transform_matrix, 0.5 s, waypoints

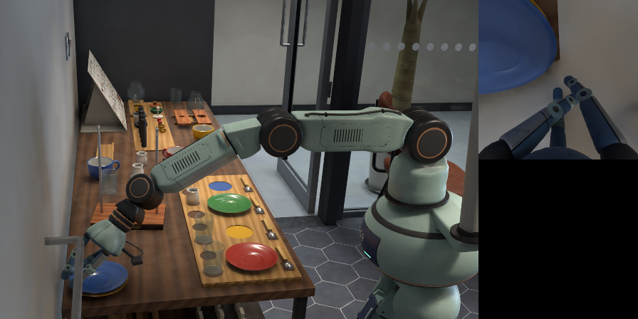R 827 167 65, 62 36 -70, 33 69 65, 28, tips 0 31 132, 13 12 155, -16 8 155. Base. Camera 588 1339 834, -10 -92 -37, -99 9 5
matrix: -0.715 0.326 0.619 0.827 0.627 0.690 0.361 0.167 -0.309 0.647 -0.697 0.065; gripper: 0.028; thumb: 0.000 0.031 0.132; index: 0.013 0.012 0.155; middle: -0.016 0.008 0.155
base: 0.000 0.000 0.000

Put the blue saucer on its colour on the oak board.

matrix: -0.715 0.326 0.619 0.826 0.628 0.690 0.362 0.166 -0.309 0.647 -0.697 0.034; gripper: 0.029; thumb: 0.000 0.034 0.130; index: 0.012 0.012 0.155; middle: -0.015 0.008 0.155
